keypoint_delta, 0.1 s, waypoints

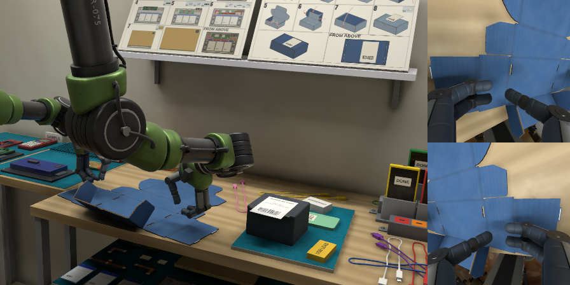R -61 440 1079, -30 92 26, 75 40 -52, 18, tips 0 -18 129, 12 17 131, -12 17 131. L -308 439 1256, 35 92 -20, 74 -40 -54, 18, tips 0 18 130, 12 -17 131, -12 -17 131. Base. Camera 1308, 1 24 97, 100 -5 0

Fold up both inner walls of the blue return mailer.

R509508489522514486518504490t500500500i500500500m500500499 L486509505485511514483504515t500500500i500500499m500501499 B500500500
